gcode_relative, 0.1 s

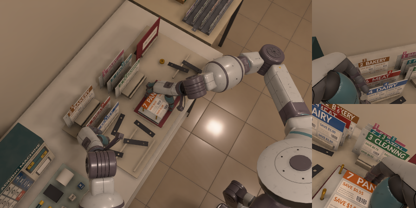R 714 -76 34, 1 8 -100, 99 12 2, 105, tips 21 -5 153, 30 121 155, 6 120 155. L 743 261 208, -1 -46 -89, -99 -14 9, 16, tips 21 -40 153, 30 -76 155, 5 -77 155. Base. Camera 413 493 1386, 20 -37 -91, -76 -64 9

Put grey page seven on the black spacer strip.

T1 G91 G1 X0.2 Y-0.1 Z1.3 A0.0 B0.0 C0.0 S105.6
T1 M100 (index) -0.2 2.1 0.0
T1 M100 (middle) 0.0 2.0 0.0
T2 G91 G1 X17.7 Y-2.9 Z-5.3
